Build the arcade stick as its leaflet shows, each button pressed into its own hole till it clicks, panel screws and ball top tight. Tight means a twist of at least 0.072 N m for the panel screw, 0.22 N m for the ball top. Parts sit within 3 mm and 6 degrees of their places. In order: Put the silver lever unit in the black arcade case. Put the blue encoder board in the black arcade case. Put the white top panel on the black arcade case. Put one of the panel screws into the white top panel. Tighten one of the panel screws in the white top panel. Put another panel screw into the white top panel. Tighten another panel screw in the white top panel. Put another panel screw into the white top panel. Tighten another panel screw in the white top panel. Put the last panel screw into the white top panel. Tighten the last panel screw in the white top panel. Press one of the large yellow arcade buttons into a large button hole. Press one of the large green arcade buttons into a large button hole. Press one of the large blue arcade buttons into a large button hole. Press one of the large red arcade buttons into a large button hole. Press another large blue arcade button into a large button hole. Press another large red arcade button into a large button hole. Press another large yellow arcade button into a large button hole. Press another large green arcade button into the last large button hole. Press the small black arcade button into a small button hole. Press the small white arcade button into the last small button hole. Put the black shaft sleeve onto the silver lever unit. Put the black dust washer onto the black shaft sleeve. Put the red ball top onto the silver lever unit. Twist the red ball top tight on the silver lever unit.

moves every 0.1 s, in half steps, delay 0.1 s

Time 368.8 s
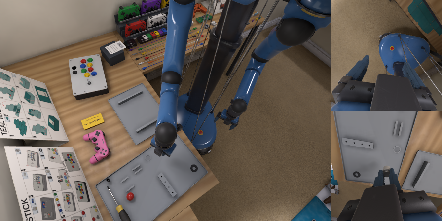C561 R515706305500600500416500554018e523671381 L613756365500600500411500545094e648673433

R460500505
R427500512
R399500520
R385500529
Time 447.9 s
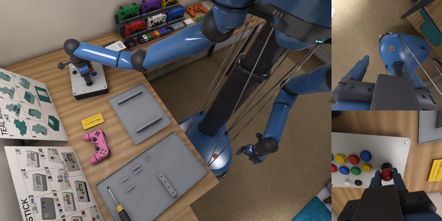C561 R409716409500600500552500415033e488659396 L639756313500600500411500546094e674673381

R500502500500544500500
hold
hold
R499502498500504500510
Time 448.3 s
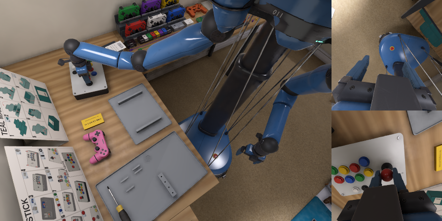C561 R409716409500600499530499405033e488659396 L639756313500600500411500546094e674673381

R499502498500504500508
hold
hold
hold
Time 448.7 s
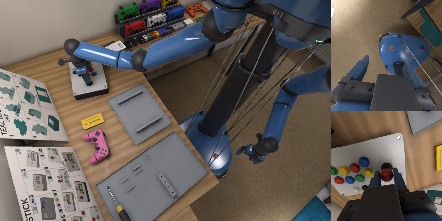C561 R409716409500600499529499404041e488659396 L639756313500600500411500546094e674673381

hold
R500496500500500500539
R501488502
R500480500
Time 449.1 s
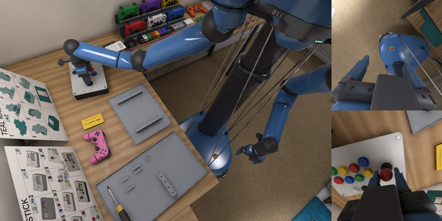C561 R409716409500600499529499404041e488659396 L639756313500600500411500546094e674673381

R500468500
R498458501
R500464500
R502476499
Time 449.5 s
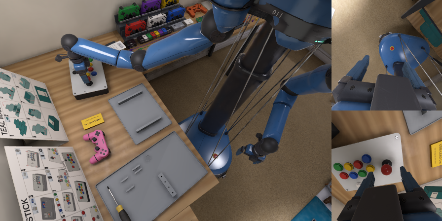C561 R409708409500600499529499404079e487658396 L639756313500600500411500546094e674673381

R500486500
hold
hold
hold
L500498500
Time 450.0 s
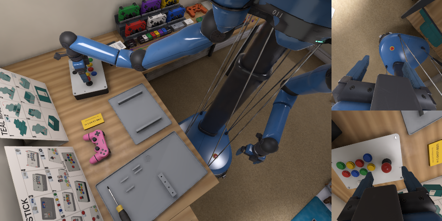C561 R409706409500600499529499404080e487658396 L639756313500600500411500546094e674673381

R500490500e500490500 L500490500e500490500
R500474500e500474500 L500474500e500474500
R500458500e500462500 L500460500e500462500
R503450500e500458500 L501450502e501458502
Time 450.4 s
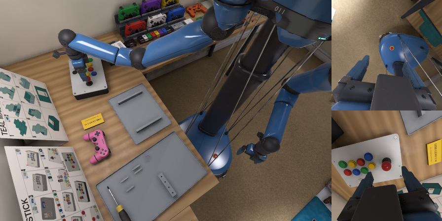C561 R409702409500600499529499404080e487655396 L639751313500600500411500546094e674671381

R502450499e500458500 L501452502e500458503
R500456500e499458498 L500458500e500460500
R500460500e500458500 L500460500e499460498
R500470500e500460500 L500468500e499460498
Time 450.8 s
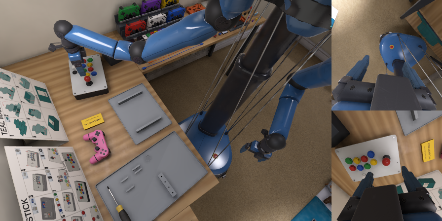C561 R409691409500600499529499404080e487646396 L639741313500600500411500546094e674661381

R500484500e502472499 L500484500e497474497
hold
hold
hold
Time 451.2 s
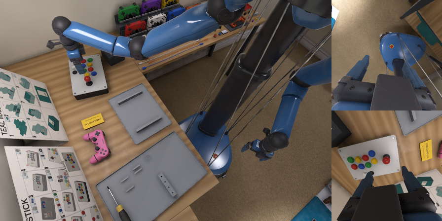C561 R409689409500600499529499404080e487640396 L639738313500600500411500546094e674656381

hold
hold
hold
hold
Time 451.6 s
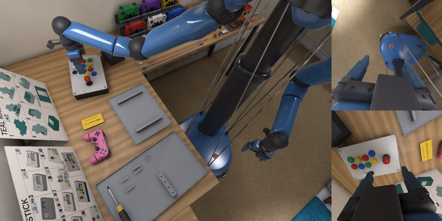C561 R409689409500600499529499404080e487640396 L639738313500600500411500546094e674656381

hold
hold
hold
hold
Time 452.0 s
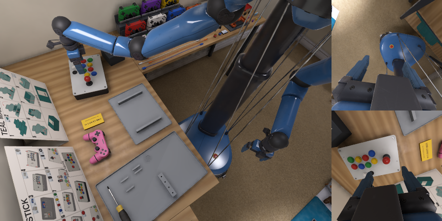C561 R409688409500600499529499404080e487640396 L639738313500600500411500546094e674656381

done
